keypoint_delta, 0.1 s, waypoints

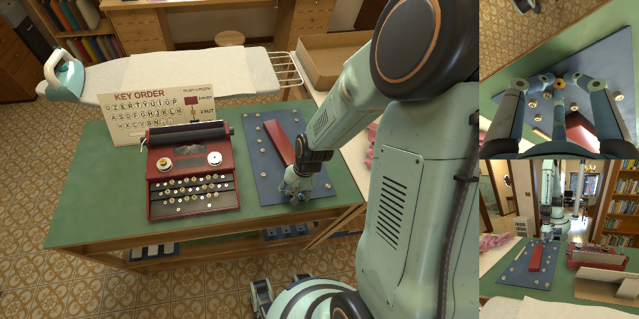R 182 672 317, 0 100 0, -64 1 77, 17, tips 0 -16 146, 14 8 147, -15 9 147. Base. Head -8 56. Camera 1515, 0 83 56, 100 0 0

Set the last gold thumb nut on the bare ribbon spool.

R500480500493501512507501488t500503499i496498498m503498498 B499500500 E500499
